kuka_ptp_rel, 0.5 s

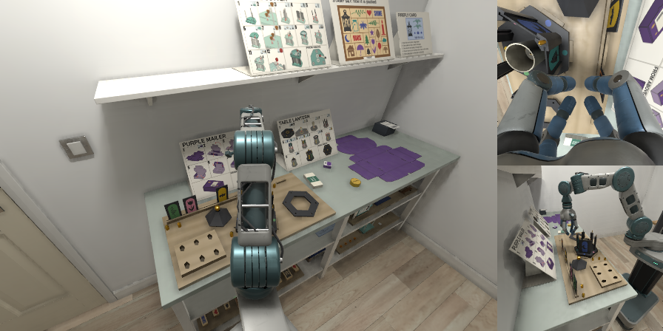R joints 27 11 27 77 0 76 16, 548 -347 195, -1 1 -100, 59 -81 -1, 26, tips 0 -22 158, 23 0 158, 0 23 157, -23 0 157. Torso joints 583. Base. Camera 8 107 752, 63 -52 -58, -64 -77 0

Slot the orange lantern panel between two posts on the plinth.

PTP_REL {A1 -3.18, A2 3.99, A3 10.70, A4 -14.96, A5 1.82, A6 4.27, A7 43.08}
